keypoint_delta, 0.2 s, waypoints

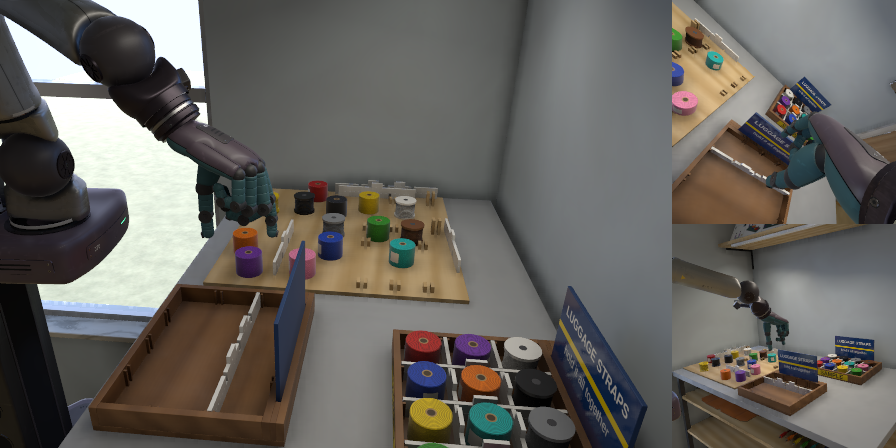R -117 269 586, 3 100 -8, 100 -4 -7, 43, tips 14 9 127, 20 89 128, 5 43 99, -10 40 66, -21 39 59. Base. Camera 455, 1 41 91, 100 -2 0

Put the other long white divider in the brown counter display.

R500500500472501502528499498t501479496i497517496m501499479r500500500l500500500
